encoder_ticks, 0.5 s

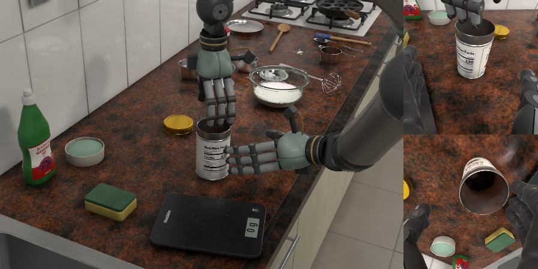R joints 127 -16 119 109 62 27 89, 481 -414 1072, 1 0 -100, 0 100 0, 106, tips 0 -64 145, 23 58 147, 0 59 147, -23 58 147. L joints 106 -15 -132 110 12 -57 -149, 424 -296 1026, 52 -80 -32, -84 -54 -1, 126, tips 0 76 145, 23 -74 147, 0 -74 147, -23 -74 147. Torso joints 771. Camera 878 650 1657, -29 -82 -50, -95 32 2
3493,1865,3405,3289,2749,2359,3064,106,0,-64,145,23,58,147,0,59,147,-23,58,147,3254,1878,543,3302,2187,1401,350,126,0,76,145,23,-74,147,0,-74,147,-23,-74,147,771

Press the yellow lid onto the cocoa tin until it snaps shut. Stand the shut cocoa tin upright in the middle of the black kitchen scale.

3441,2087,3352,3091,2758,2403,3008,126,0,-75,145,23,73,147,0,74,147,-23,73,147,3255,1879,542,3303,2190,1401,350,126,0,76,145,23,-74,147,0,-74,147,-23,-74,147,770
